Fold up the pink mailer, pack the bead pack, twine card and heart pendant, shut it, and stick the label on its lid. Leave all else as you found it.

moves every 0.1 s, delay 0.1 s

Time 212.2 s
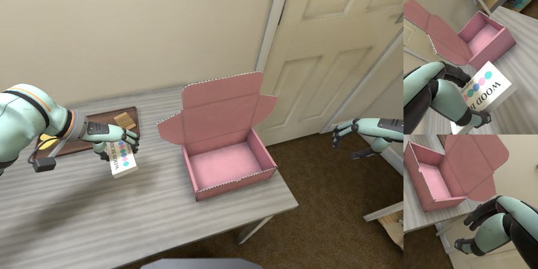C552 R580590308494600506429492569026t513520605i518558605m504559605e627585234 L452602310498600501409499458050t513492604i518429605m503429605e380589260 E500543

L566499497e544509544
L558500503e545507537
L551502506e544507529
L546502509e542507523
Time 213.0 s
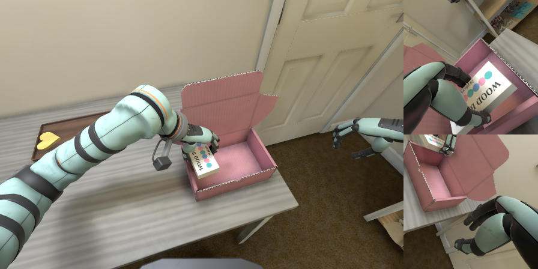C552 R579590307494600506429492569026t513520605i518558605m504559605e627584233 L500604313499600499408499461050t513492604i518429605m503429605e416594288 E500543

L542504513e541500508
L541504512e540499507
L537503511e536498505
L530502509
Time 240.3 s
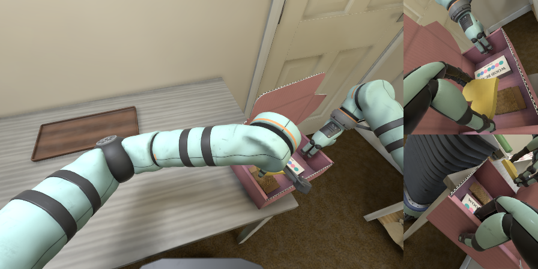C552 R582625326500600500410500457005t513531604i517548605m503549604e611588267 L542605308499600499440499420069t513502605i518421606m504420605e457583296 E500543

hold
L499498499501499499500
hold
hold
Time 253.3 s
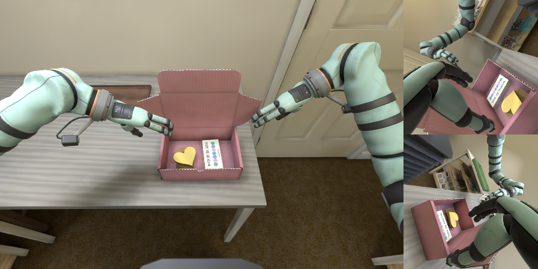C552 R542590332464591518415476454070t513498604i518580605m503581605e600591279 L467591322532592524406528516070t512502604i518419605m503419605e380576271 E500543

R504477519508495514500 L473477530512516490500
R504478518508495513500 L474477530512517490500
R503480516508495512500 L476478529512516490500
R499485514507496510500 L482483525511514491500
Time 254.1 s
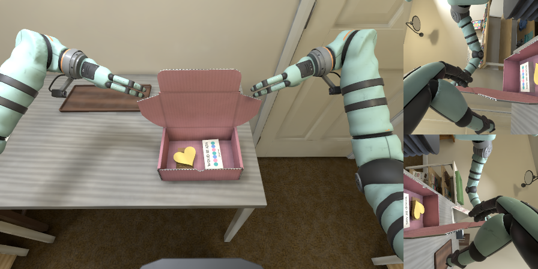C552 R535582345435571527432462437070t513498604i518580605m503581605e587591287 L457582344565570529431539561070t512502604i518419605m503419605e393579282 E500543

R478517498499503500500 L523517499499497501500
R481514498499503499500 L520515498499496501500
R484512498498505498500 L517513498498495502500
R489506498495511497500e489512494 L512506499495489503500
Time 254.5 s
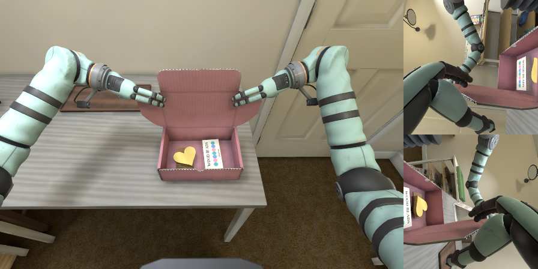C552 R527589345437572529429462441070t513498604i518580605m503581605e582596285 L466589344562572531427539557070t512502604i518419605m503419605e396584282 E500543

R493500498491517496500 L508500498491483504500
R494497497488521494500 L506497497488479505500
R495497496486523494500 L505497496486478506500
R495498494485522496500 L505497494484478504500t501500500
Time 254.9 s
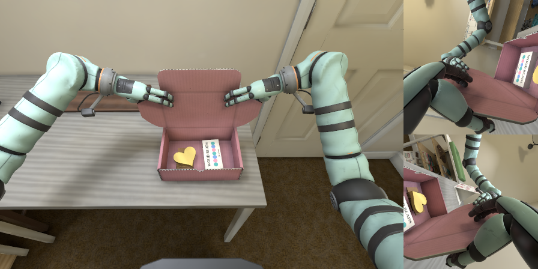C552 R524590345452582532413461468071t512497604i518580605m504581605e580601282 L469591344548581534413539529071t512502604i518419605m504419605e393584279 E500543

R495498492483521498500 L506498493483479502500
R492498491482521499500e501504496 L509498492482480500500
R489498492482519501500t501501501m499499501 L511497492482480498500t502499501
R487498493483517503500 L513497492484483497500
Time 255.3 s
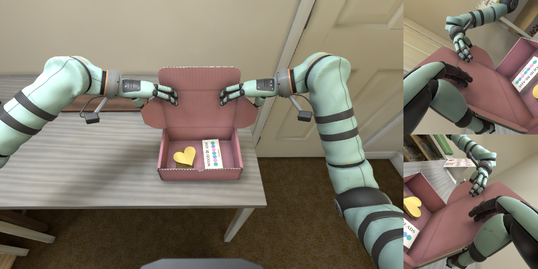C552 R521590342463590523408461508071t512497604i518580605m504581605e582603280 L471591341536590524409540489071t512503604i518419605m504420605e388579278 E500543

R487498493486513502500 L514498493487487497500m499500501
R491498495493507501500t503503501m499502500 L510498496492493498500
R497499498498503501500t505503501 Lt504496501m499499500
Rt506504501m499503500
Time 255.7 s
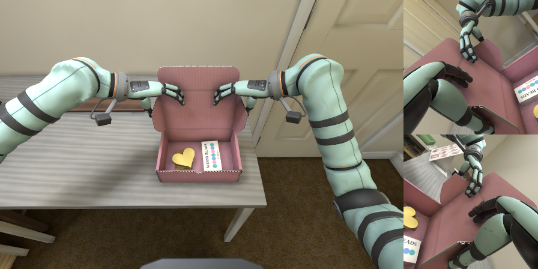C552 R517590340464592513412461529071t509496604i518580605m504579606e582603279 L476590339536592514414539468072t510504604i518419605m503420606e387576279 E500543

Rm499503500 Lt503496501i500502500m500500499
Rt506504501m499503500 Lt502492502i500505501m500502500
R501499499501499500500t506503500m499503499 L500499499501500500500t502490502i500506501
R505499500506494499500t506503500m499504499 L495499500506505502500t502493501i500503500
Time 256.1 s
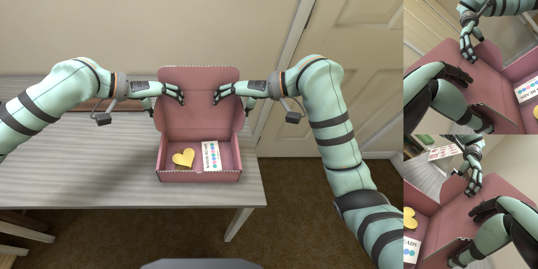C552 R517590340463592514412461529070t511498605i518580605m504580606e582603279 L476590339537592514414539469067t511502605i518422606m503421605e387576279 E500543

R511498501512489498500 L489499501512511503500t502494500i500502500
R517494501515486499500 L483495500515515502500t502504499i500494499m500497500
R520489499514486500500m500499500e505497501 L481489497514515500500t501506498
R518480497509491504500 L483480496509509495500t501506498
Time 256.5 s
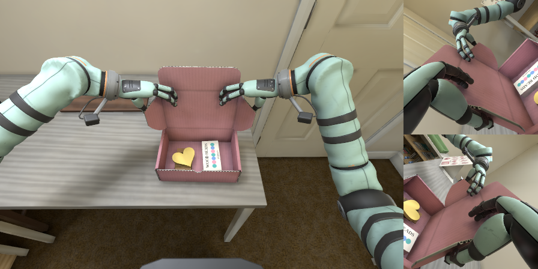C552 R523589340462589523409459506070t516499605i518580605m503583605e584603279 L470589339537589524409541491065t512499605i518422606m503421606e386577277 E500543

R514471496502497509500t498499500 L486471496503503491500t500502500
R509463497495504514500t497498500m501499500 L491463497496496486500
R504459499490509517500t497498500 L496459499491492483500
R502464499490508514500t498499500e498496505 L498465499491492486500t500499500
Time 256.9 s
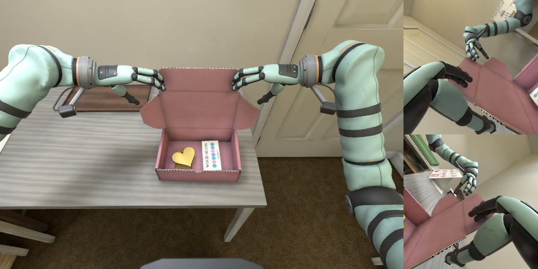C552 R527575340448582523417445506070t514498605i518580605m503582605e587600279 L466575338552582525417555491071t513503605i518419605m503419606e383577273 E500543

R501473499493506511500 L499474499493494489500
R501485499496504506500 L500485499496497494500
L501495499499499498500
hold
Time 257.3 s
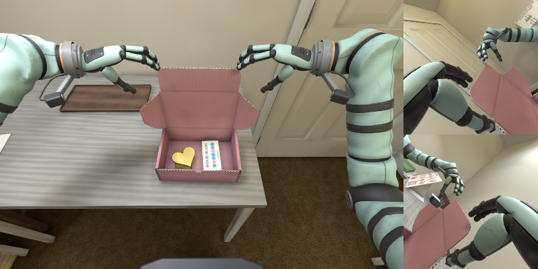C552 R528566339439577520425436518070t513498605i518580605m504581605e587599281 L465566338560577522426564480070t513502604i518419605m503419606e382575272 E500543

R500499499
L500498499
hold
R500499501497502503500 L500499501497498498500
R499499505491507507500 L501499506491494493500
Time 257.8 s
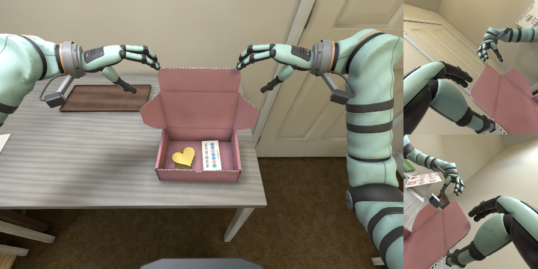C552 R527566340439577520426436519070t513498605i518580605m504581605e587599281 L465566339561576522427565480070t513502604i518419605m503419606e382575272 E500543

R499499507487511510500 L501500510486491490500
R498500508485513512500 L501500512483490488500
R496502508484513512500 L503501512484490488500
R493504507486512512500 L508504510487491489500
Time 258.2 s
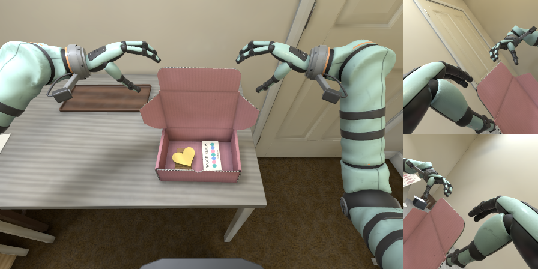C552 R526566343430570516442432544070t513498605i518580605m504581605e585602279 L466566343570570515442568456071t513502604i518419605m503419606e382576272 E500543

R487508505492508509500e480515493 L514509506492494491500
R480512502499503505500 L521513502499498495500
R476514500503500502500 L523513499504501498500
R478514499505499500500 L522513498505501499500
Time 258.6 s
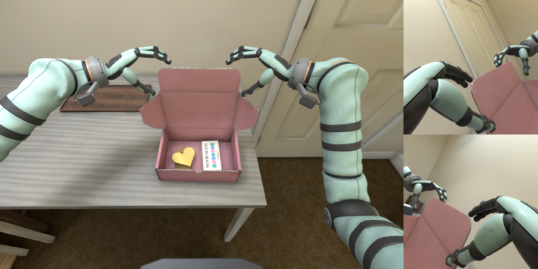C552 R519571346424563516454430555070t513498605i518580605m504581605e578608276 L474571346577563513452570446071t513502604i518419605m503419606e385581274 E500543

R484510499507494499500 L517510499506505500500
R491505499510487498500 L510504500510513502500
R496501499514483496500 L505501498514517504500
R498500497518483495500e496490513 L504500496518517504500
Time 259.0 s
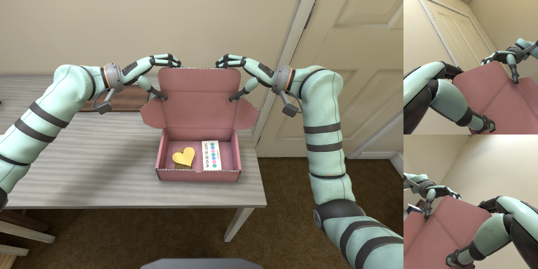C552 R512575346423563514446425539070t513498605i518580605m504581605e573610276 L480575346577562511445575463071t513502604i518419605m503419606e393588277 E500543

R498500493521486495500 L503499492521514504500
R498500488523489496500t499500500 L501500488524511504500
R499501487524491495500 L501501487525509505500i500501500
R499503488525493494500t497500500 L502503488526507506500i501501500e503505498
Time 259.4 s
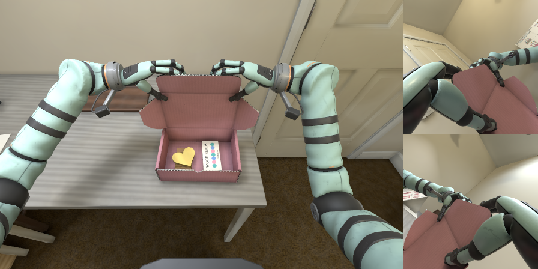C552 R512576342425563521435424497070t516498605i518581605m504581605e571608278 L480576342576563519435576505071t515503604i517419605m503419606e400593279 E500543

R499505489526495493500t496500499 L502505489526505506500t496499500
R499506488526496492500t495500499 L501505489526504507500t496499500
R499506488526497491500e494507493 L501506488526502507500t495499500
R499506490526499491500t494499500i501500500 L501507489526500507500
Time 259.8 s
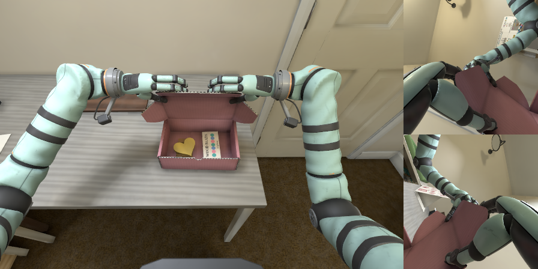C552 R511579338430558542429439465070t515499604i517581605m504581605e569611275 L480579338571558540430561537070t515502605i517419605m503419606e400597275 E500543

R499508492526502492500e496511487 L501508491526498507500t495500500i502500501
R499509493526504493500t494499500e503511484 L502509493526497507500t495501500
R499509494526505494500t494498499i502501500e507511482 L502509494526495506500
R499509495526506494500t494498499e506511479 L502509495526494505500
